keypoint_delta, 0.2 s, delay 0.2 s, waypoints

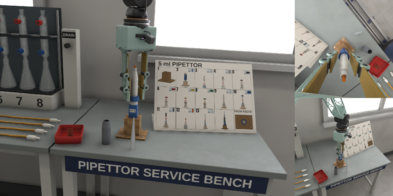R -36 263 929, 0 100 0, -84 0 -55, 48. Base. Camera 430, 1 29 96, 100 -5 0

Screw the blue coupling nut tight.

R500500500485500488516500510 B501500500
